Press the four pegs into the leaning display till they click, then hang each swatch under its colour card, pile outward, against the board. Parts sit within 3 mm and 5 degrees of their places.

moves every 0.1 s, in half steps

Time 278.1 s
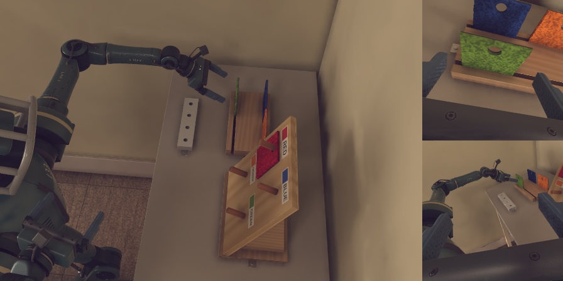C552 R435733386533514593594505466110e421788292 L520809547583556493492500400110e400775548

L528534496
L534538496
L532528497
L532520497
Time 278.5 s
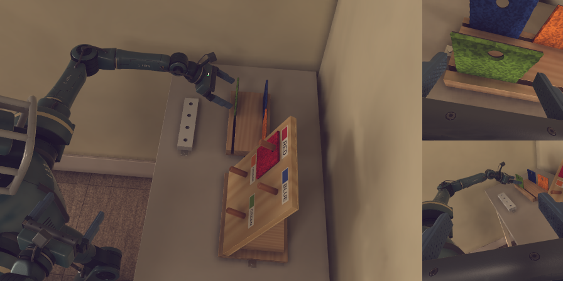C552 R435733386533514593594505466110e421788292 L528816546583556492491500400110e406779547

L527514497
L515508498
hold
hold
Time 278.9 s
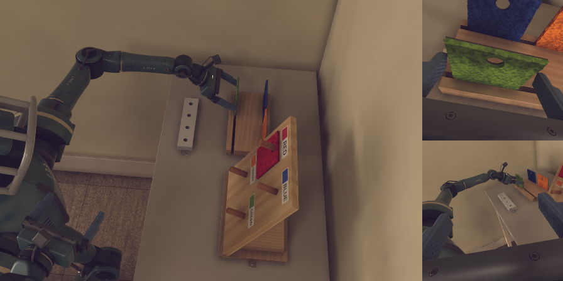C552 R435733386533514593594505466110e421788292 L530818545583556492491500400110e410781546

L500500500499500499490
hold
hold
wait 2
L499500501501500501496
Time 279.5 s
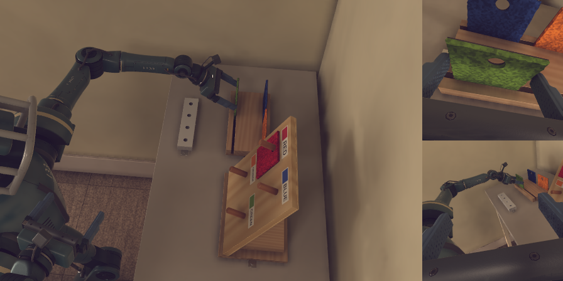C552 R435733386533514593594505466110e421788292 L531818545583555492491500400103e410781546

hold
hold
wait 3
L500502503
hold
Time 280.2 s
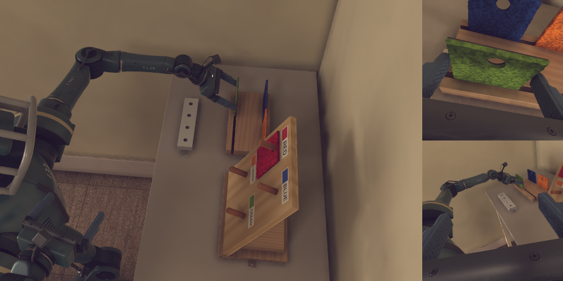C552 R435733386533514593594505466110e421788292 L530818546583555492491500400103e410781546

hold
hold
L500478500
L498454496
